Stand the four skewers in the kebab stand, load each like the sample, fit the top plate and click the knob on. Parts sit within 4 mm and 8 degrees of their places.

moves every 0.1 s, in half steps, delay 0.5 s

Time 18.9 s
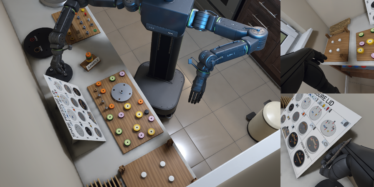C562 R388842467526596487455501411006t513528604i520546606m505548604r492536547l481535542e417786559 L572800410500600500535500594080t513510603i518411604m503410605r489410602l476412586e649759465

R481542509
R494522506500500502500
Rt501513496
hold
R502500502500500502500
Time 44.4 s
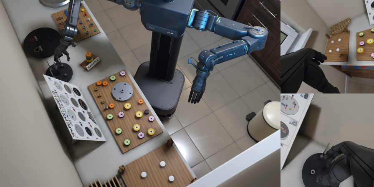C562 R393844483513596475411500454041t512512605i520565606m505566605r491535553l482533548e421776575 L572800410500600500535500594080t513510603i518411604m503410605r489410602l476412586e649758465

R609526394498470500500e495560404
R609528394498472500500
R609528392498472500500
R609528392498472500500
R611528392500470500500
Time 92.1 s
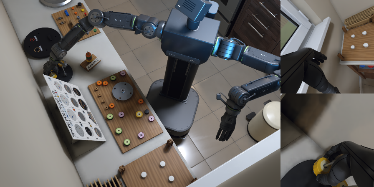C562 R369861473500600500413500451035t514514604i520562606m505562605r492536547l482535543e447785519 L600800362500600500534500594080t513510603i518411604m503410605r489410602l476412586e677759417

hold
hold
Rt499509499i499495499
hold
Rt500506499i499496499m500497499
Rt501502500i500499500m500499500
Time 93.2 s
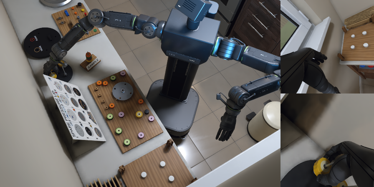C562 R369861473500600500413500451036t513513604i520562605m505562605r492536547l482535543e447784520 L600800362500600500534500594080t513510603i518411604m503410605r489410602l476412586e677759417

R543370485500484502500t499492500i500510500m500510500r500499504l500499503
R553358480500480502500t499494500r500499503
R559352478500478500500i500504500r500499506l500499504
R560352476502476500500l500499503
R562352476502476500500l500499503
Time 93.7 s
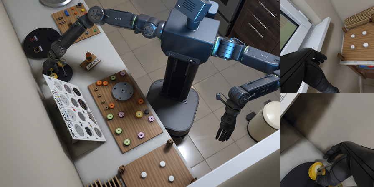C562 R370852472500600500414500449043t513511605i520567605m505566605r492536548l482535543e447778522 L600800362500600500534500594080t513510603i518411604m503410605r489410602l476412586e677759417

R562356476502476500500r500500502
R557374478500478500500
R555400478500480500500
R560436476500476500500l501500501
R572468469502472500500
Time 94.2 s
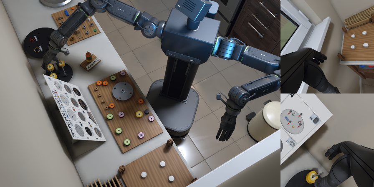C562 R380825468499600501422499438057t512504605i520574606m505574605r492534554l482533549e453761530 L600800362500600500534500594080t513510603i518411604m503410605r489410602l476412586e677759417

R593502459502462502500
R611528450502454502500
R626546445502450502500
R632556442500448502500
R636560442500446502500
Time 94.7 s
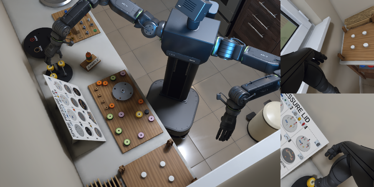C562 R391807463498600501432499427057t512504605i520574606m505574605r492534556l482533550e457754535 L600800362500600500534500594080t513510603i518411604m503410605r489410602l476412586e677759417

R636562440500446502500
R636564440500444502500
R636564440500446502500
R638564440500446502500
R638564442500446504500
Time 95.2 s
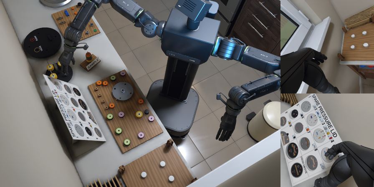C562 R413815453495600502458500409057t512504605i520574606m505574605r492534556l483533550e459754537 L600800362500600500534500594080t513510603i518411604m503410605r489410602l476412586e677759417

R638564442500446504500
R636562442498446502500
R636562442498446502500
R634562440498446502500
R634562442498446504500
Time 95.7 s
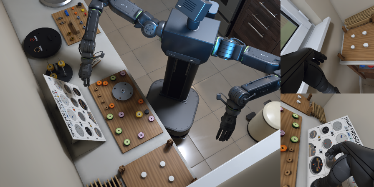C562 R439827441492600501492500400057t512504605i520574606m505574605r492534556l483533550e455759533 L600800361500600500534500594080t513510603i518411604m503410605r489410602l476412586e677759417

R634562442498446504500
R634562442498446502500
R634562442496446502500
R634562442496446502500e511632401
R634562442496446502500e523624396
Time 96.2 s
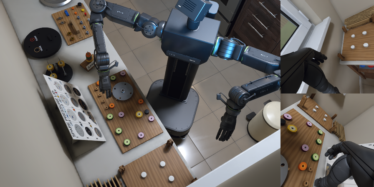C562 R464840430490599498528500404057t512504605i520574606m505574605r492534556l483533550e448775523 L600800361500600500534500594080t513510603i518411604m503410605r489410602l476412586e677759417

R626566445496450502500e531610398
R615572450496454502500
R586570464498466502500
R555562480498478502500
R528540492
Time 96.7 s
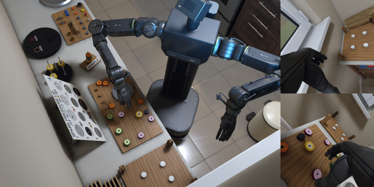C562 R490852418490599493560500420057t512504605i520574606m505574605r492534556l483533550e447801506 L600800361500600500534500594080t513510603i518411604m503410605r489410602l476412586e677758417

R512522499
hold
hold
hold
hold
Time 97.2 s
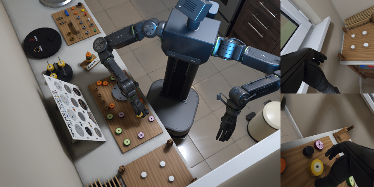C562 R505865411491599490576500435057t512504605i520574606m505574605r492534556l483533550e453815493 L601800361500600500534500594080t513510603i518411604m503410605r489410602l476412586e677758417

hold
hold
R498500502
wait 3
R498516502t500502500i500498500m500497500
R498532504t500508500i500492500m500492500
R500534504t500511500i500489500m500488500
